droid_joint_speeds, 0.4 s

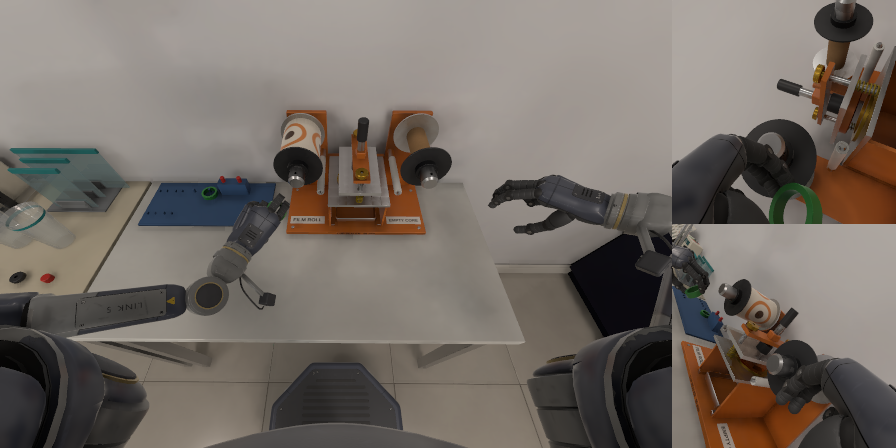R joints 90 49 -54 94 104 -88 -56, 419 -354 262, 30 36 -88, 57 67 47, 60, tips 15 9 124, 24 84 125, 6 84 125, -10 40 66, -22 39 60. L joints 69 73 -137 117 -69 -52 96, 480 147 195, 87 -1 -50, -39 62 -68, 45, tips 15 -15 124, 24 -76 125, 6 -75 125, -10 -43 56, -22 -42 51. Torso joints 579. Base. Head 0 54. Camera 105 0 670, 58 0 -81, 0 -100 0

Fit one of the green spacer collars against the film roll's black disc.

[0.00, 0.00, 0.00, 0.00, 0.00, 0.00, 0.00, 0.38, 0.000, 0.000, 0.000, 0.000, 0.000, 0.000, 0.000, 0.000, 0.000, 0.000, 0.000, 0.000, 0.000, 0.000, 0.000, 0.00, -0.64, -0.35, 0.02, -0.76, -0.77, -0.37, 0.69, 0.000, 0.000, 0.000, 0.000, 0.000, 0.000, 0.000, 0.000, 0.000, 0.000, 0.000, 0.000, 0.000, 0.000, 0.000, 0.000, 0.000, 0.000, 0.000, 0.00, 0.00]
